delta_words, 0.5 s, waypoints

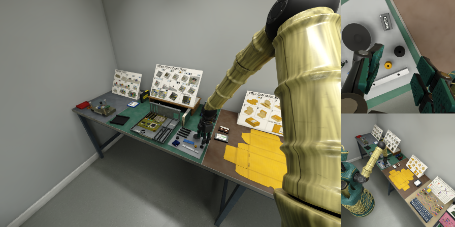R 218 627 599, -1 100 0, 27 0 -96, 55. Base. Head -10 35. Camera 728, 0 57 82, 100 0 0

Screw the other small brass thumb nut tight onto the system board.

R right 4 cw 4 B500500500 E501500
